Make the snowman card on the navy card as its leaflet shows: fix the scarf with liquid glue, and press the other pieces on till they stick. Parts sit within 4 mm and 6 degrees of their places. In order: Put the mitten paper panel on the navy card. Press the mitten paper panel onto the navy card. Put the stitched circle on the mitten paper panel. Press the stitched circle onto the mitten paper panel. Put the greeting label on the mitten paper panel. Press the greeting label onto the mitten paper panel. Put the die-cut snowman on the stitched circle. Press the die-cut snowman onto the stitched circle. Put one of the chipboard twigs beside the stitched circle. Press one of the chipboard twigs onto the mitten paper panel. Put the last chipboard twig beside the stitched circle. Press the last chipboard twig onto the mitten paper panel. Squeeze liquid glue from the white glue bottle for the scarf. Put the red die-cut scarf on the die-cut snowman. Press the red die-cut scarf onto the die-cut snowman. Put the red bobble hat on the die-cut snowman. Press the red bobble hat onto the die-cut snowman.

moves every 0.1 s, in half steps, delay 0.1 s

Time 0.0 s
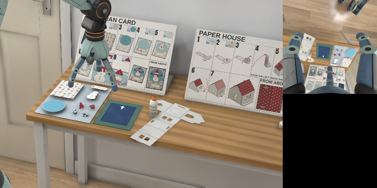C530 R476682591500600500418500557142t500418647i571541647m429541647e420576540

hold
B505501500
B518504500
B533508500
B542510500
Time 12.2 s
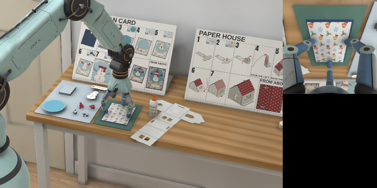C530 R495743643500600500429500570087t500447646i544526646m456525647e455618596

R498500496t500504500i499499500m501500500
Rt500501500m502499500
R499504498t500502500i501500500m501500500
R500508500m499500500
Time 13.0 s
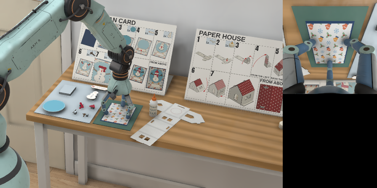C530 R495744642500600500429500570084t500450646i543525646m457525647e455618596

hold
Rm500501500
Ri501501501
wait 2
R497498499t500492500i507504501m493504500
R495484498t500491500i508505501m492505500
R485466500t500494500m494503500
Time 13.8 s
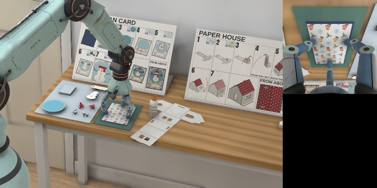C530 R495744642499600500429499570087t500449646i544526647m456526646e455618596

R467454503t500499500i502501500m499501500
R434468503i499499499m501499500
R411488504
R399498507
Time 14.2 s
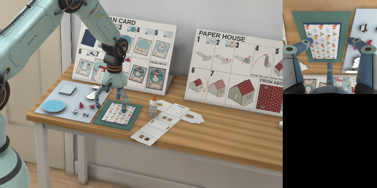C530 R487736642500600500429500570099t500443646i550529647m450529646e450610595

R399500507
R396500506
R398500505
R398500505
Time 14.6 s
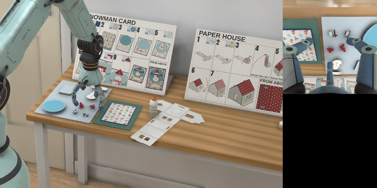C530 R464736644501600500429500570097t500443646i549528646m451528646e439605597

R398500505
R405500507
R413500504
R432502502
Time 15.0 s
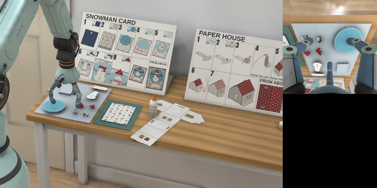C530 R442736646501600500429500570097t500443646i549528646m451528646e428601599

R451504503
R473506503
R487508501
hold
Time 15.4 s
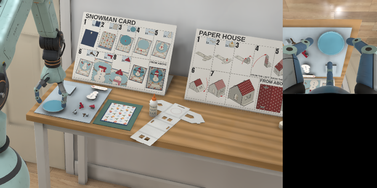C530 R431737646501600500429500570097t500443646i549528646m451528646e423601600

hold
hold
hold
hold
R500510500
